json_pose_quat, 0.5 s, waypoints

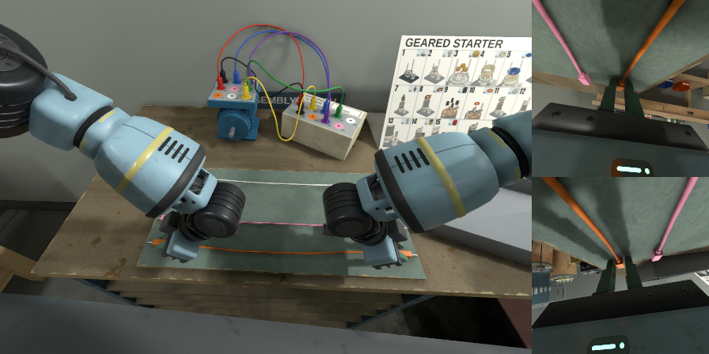R 378 -256 876, 0 -72 -70, 100 -1 0, 18. L 354 246 876, -2 71 -70, -100 -3 0, 16. Base. Camera 169 7 1349, 63 6 -77, 9 -100 0
{"right": {"position": [0.378, -0.256, 0.876], "rotation": [0.275, 0.653, 0.650, -0.276], "gripper": 0.018}, "left": {"position": [0.354, 0.246, 0.876], "rotation": [0.267, -0.663, 0.643, 0.276], "gripper": 0.016}, "base": [0.000, 0.000, 0.000]}

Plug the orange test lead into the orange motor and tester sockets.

{"right": {"position": [0.378, -0.256, 0.875], "rotation": [0.274, 0.653, 0.650, -0.275], "gripper": 0.000}, "left": {"position": [0.354, 0.246, 0.874], "rotation": [0.263, -0.663, 0.645, 0.277], "gripper": 0.000}}
